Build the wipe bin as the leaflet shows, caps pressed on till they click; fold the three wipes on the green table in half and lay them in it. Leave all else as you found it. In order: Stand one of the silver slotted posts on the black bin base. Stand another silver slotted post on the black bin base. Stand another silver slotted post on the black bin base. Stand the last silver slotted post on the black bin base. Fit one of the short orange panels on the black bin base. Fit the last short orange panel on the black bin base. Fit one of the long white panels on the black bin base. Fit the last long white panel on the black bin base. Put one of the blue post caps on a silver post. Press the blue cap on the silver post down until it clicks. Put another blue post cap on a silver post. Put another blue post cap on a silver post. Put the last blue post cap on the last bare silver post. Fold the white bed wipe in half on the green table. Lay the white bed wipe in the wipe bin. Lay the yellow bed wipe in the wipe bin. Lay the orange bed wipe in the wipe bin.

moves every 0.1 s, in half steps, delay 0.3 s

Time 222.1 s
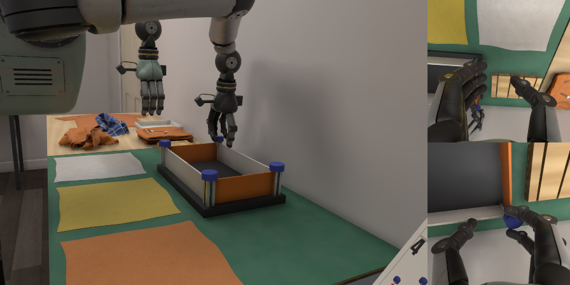C513 R511557505498600508457492590082t500452645i523518641m500552646r477521641e507465429 L452536506499600501456499590040t500529645i523473647m500472647r477473646e407453562

Rt500504500i500492502m500497501r500489503
Rt500505500i500475503m500504502r500477504
Rt500506500i500474503m500507503r500474503
Ri500485501r500485501
Rt500503501
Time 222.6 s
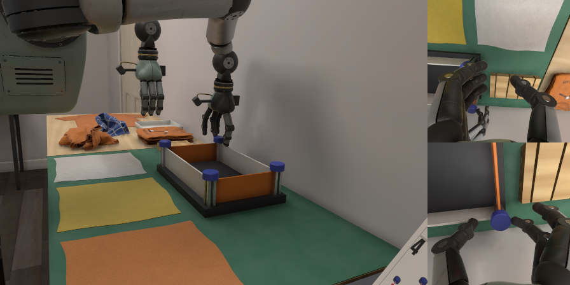C513 R508557509498600508456491589057t500455645i523557645m500529644r477557644e506465431 L451536508499600500456499590040t500529645i523473647m500472647r477473646e407453563

Rm500501500
hold
Rt500503500i500498500m500498500r500499500
R499492499t500505500i500495500m500496500r500495500
R497480500t500505500
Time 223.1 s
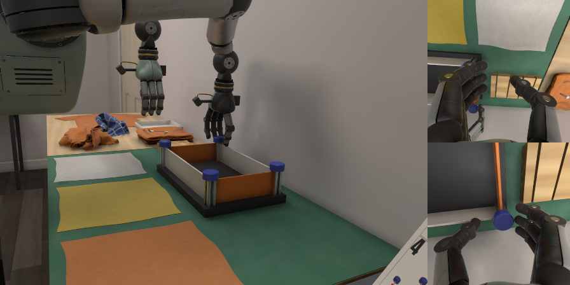C513 R509557508498600508456491590059t500459645i523536647m500535647r477537646e506465431 L451536507499600500456499590040t500529645i523473647m500472647r477473646e407453563

R496460502501498501500t500505500i500496500
R493446499500494500500t500502500i500499500m500499500r500500501
R490454496497486497500t500507499i500496500m500496499r500497500e481464512
R487470494493478496500t500501500i500499500m500499500r500499500e470460521
R485476492490474496500t500503500i500498500m500498500r500498500e464462524
R487478491491474495500t500501500i500501500m500501500e470472521
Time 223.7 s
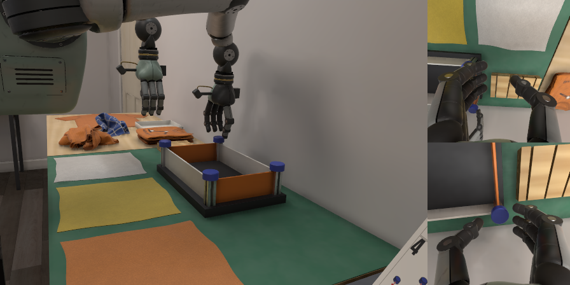C513 R508550509497600509455491589050t500464645i523532647m500532647r477533647e505461430 L451536507499600500456499590040t500529645i523473647m500472647r477473646e407453563

R488484492493480496500t500501500e478482512
R494490492496488499500
R497494494499494499500
hold
hold
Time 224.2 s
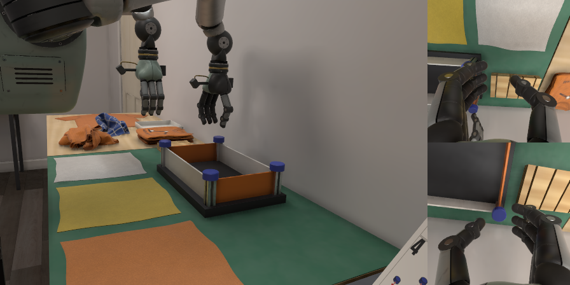C513 R505544508500600501437499578045t500467645i523531647m500530647r477531647e498452434 L451536507499600500456499590040t500529645i523473647m500472647r477473646e407453563

hold
B497501500
B486505500
B472511499
B459516499
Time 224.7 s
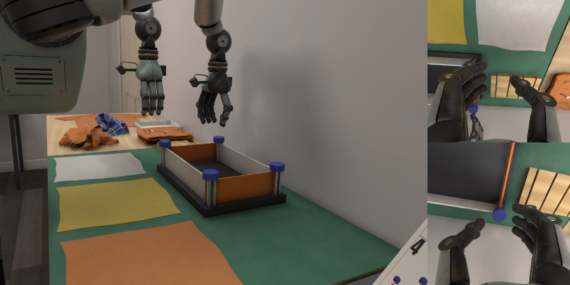C513 R505543507500600500435500576046t500467645i523531647m500531646r477531647e498451435 L451536507499600500456499590040t500529645i523473647m500472647r477473646e407453563

B450520499
B446521499
B448520499
B454518499
B464514499
